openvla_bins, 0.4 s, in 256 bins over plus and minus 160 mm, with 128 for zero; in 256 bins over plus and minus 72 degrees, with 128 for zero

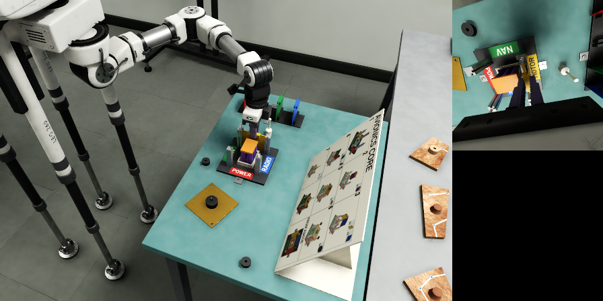R 90 -58 1146, 1 69 73, 37 -68 63, 11. Base. Camera 884, -1 -69 -73

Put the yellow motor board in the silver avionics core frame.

128 128 128 128 128 128 83 128 128 128
